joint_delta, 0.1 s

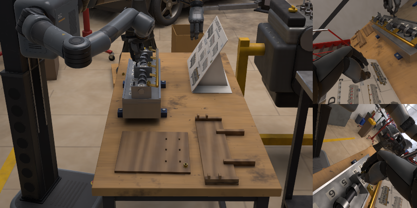R joints 68 49 -59 117 111 -66 -50, 417 48 203, 4 10 -99, -56 83 6, 3, tips 16 38 122, 25 58 123, 6 57 124, -14 43 56. L joints 61 73 -48 77 118 -79 -60, 620 340 235, 1 0 -100, -27 96 0, 20, tips 17 -29 123, 25 -65 125, 6 -65 124, -13 -40 67. Torso joints 676. Base. Camera 927 -1641 865, -22 87 -45, 97 24 0

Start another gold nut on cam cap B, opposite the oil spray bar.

R495498496498494503495497t502517493i499489496m500489494r500500500 L500500500501500500500501t500500500i500501499m500501500r500500499 B500500500
